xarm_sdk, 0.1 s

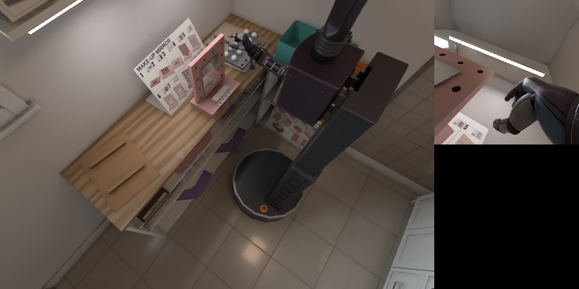R 528 -229 1025, 90 43 2, -2 0 100, 25, tips 13 13 104, 13 66 105, 5 36 63, -8 34 56, -18 33 50. Base. Camera -31 551 1817, 29 -32 -90, -79 -62 -4
arm.set_servo_cartesian([528.1, -229.2, 1025.3, 88.8, 0.5, 115.5])
arm.set_gripper_position(264)
arm.move_thumb(12.8, 13.4, 104.3)
arm.move_index(12.5, 65.7, 105.4)
arm.move_middle(5.1, 36.2, 62.6)
arm.move_ring(-8.4, 33.7, 55.9)
arm.move_little(-18.2, 33.1, 50.4)
base.move(0.0, 0.0, 0.0)

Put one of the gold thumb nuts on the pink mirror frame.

arm.set_servo_cartesian([526.8, -246.3, 1015.5, 94.0, -2.5, 112.4])
arm.set_gripper_position(262)
arm.move_thumb(12.9, 13.8, 104.5)
arm.move_index(12.8, 65.5, 105.2)
arm.move_middle(5.8, 36.3, 62.3)
arm.move_ring(-8.5, 34.0, 55.4)
arm.move_little(-17.9, 33.2, 50.0)
